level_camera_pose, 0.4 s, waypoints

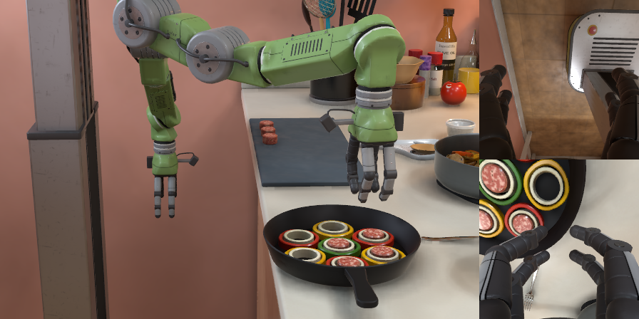R 224 463 1252, 1 100 -1, -17 1 99, 27, tips 19 -22 147, 18 21 147, -18 21 147, -18 -21 147. L -201 776 1987, 0 100 0, 4 0 -100, 126, tips 18 74 147, 18 -74 147, -18 -74 147, -18 74 147. Base. Camera 1455, 0 31 95, 100 0 0
R556616563501600499483501599027t500500500i500500500m500500500r500500500 L450694747500600500504500400126t500500500i500500500m500500500r500500500 B500500500

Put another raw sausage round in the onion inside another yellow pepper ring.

R552616602500600500484500599027t500501500i500499500m500499500
